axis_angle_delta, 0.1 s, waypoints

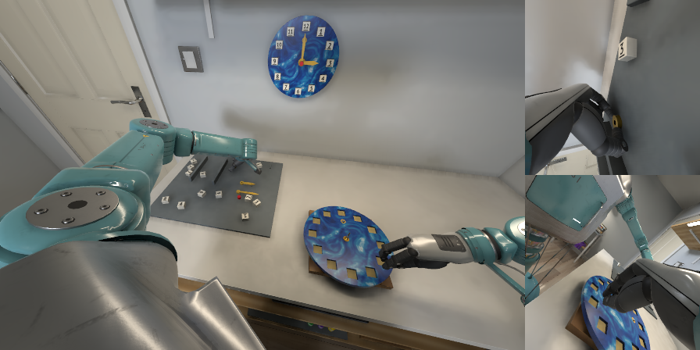R 486 -14 81, -24 33 -91, -53 74 41, 0, tips 15 41 124, 22 51 126, 4 50 125. L 485 619 10, -37 49 -79, -80 -60 0, 12, tips 17 -23 107, 19 -55 108, 7 -45 63. Base. Head 47 41. Camera 154 61 502, 52 55 -66, 73 -68 0

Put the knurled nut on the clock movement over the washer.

right position: 0.0 0.0 0.0; rotation: -0.39 0.38 -0.84 0.4; gripper: 0.1; thumb: 0.0 0.3 -0.1; index: -0.1 -0.3 -0.1; middle: 0.0 0.0 0.0
left position: 0.1 -0.1 -0.1; rotation: -0.90 -0.35 -0.27 0.4; gripper: 1.1; thumb: -0.1 -0.1 -0.1; index: 0.0 0.1 0.0; middle: 0.0 0.0 0.0
base: 0.0 0.0 0.0
head: -0.4 0.1
